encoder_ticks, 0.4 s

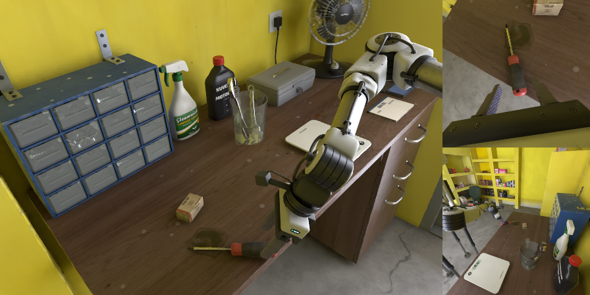R joints 28 94 -103 136 55 -69 -104, 576 274 56, 35 31 -88, 64 -76 -1, 63. Torso joints 637. Camera 292 621 629, 62 -52 -59, -68 -73 -7
2370,3113,872,3594,2678,1268,866,63,637

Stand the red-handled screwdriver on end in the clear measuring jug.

2351,3087,838,3559,2641,1283,863,63,637
